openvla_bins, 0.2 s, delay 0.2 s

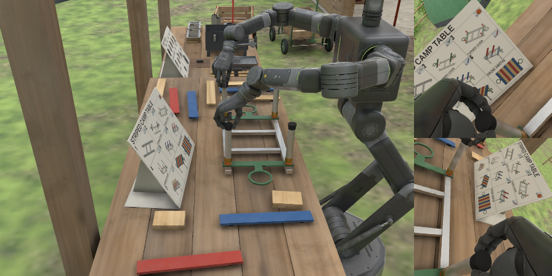R 79 -238 1822, 1 86 51, -51 44 -74, 21, tips 14 28 124, 24 64 125, 7 65 125, -10 40 59, -21 39 54. L 79 -46 1493, 1 86 51, 97 12 -21, 21, tips 15 -30 124, 24 -66 125, 7 -66 125, -10 -40 59, -21 -40 53. Base. Camera 1717, -1 -86 -51

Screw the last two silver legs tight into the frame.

128 128 128 128 170 152 18 128 128 128 128 128 128 128 128 128 128 128 128 128 128 128 127 128 128 130 169 153 17 128 128 128 128 128 128 128 128 128 128 127 127 128 127 127 128 128 128
